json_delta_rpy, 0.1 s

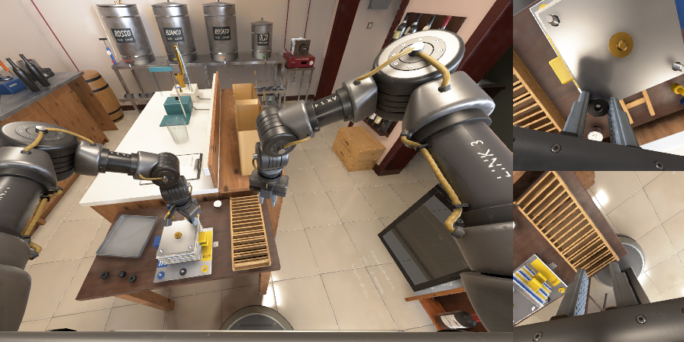R 464 -37 1122, 0 0 -100, -26 -97 0, 30. L 474 264 970, -1 0 -100, 52 85 0, 26. Base. Head 0 46. Camera 130 0 1613, 70 0 -72, 0 -100 0

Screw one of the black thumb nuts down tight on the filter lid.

{"left": {"rotation": {"roll": -0.1, "pitch": 0.2, "yaw": -13.0}, "grip": 0.00}}
